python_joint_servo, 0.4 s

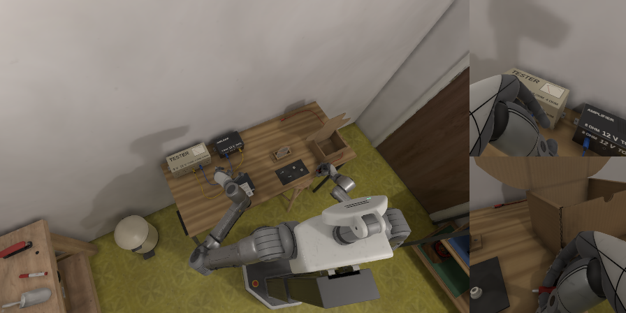R joints -10 30 -25 105 4 -33 77, 515 -262 4, 28 56 -78, 90 -44 0, 0, tips 17 37 122, 21 59 121, 7 47 76, -11 43 67. L joints -4 45 -28 132 -12 -76 123, 523 331 200, 59 -34 -73, -49 -87 1, 7, tips 17 -33 122, 18 -68 124, 7 -46 80, -11 -43 71. Torso joints 894. Base. Camera -22 416 1521, 42 -10 -90, -16 -99 4
right.servo_j([-0.176, 0.523, -0.440, 1.827, 0.064, -0.569, 1.348])
right.gripper.move(0.000)
right.move_thumb(0.017, 0.037, 0.122)
right.move_index(0.021, 0.059, 0.121)
right.move_middle(0.007, 0.047, 0.076)
right.move_ring(-0.011, 0.043, 0.067)
left.servo_j([-0.075, 0.785, -0.497, 2.303, -0.211, -1.322, 2.154])
left.gripper.move(0.007)
left.move_thumb(0.017, -0.033, 0.122)
left.move_index(0.018, -0.068, 0.124)
left.move_middle(0.007, -0.046, 0.080)
left.move_ring(-0.011, -0.043, 0.071)
torso.move(0.894)
base.move(0.000, 0.000, 0.000)

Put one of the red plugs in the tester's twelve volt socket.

right.servo_j([-0.188, 0.542, -0.435, 1.880, 0.072, -0.602, 1.355])
right.move_thumb(0.019, 0.060, 0.112)
right.move_index(0.023, 0.040, 0.111)
right.move_middle(0.007, 0.047, 0.071)
right.move_ring(-0.011, 0.044, 0.062)
left.servo_j([-0.076, 0.786, -0.497, 2.304, -0.212, -1.323, 2.154])
left.move_index(0.018, -0.067, 0.124)
left.move_middle(0.007, -0.047, 0.080)
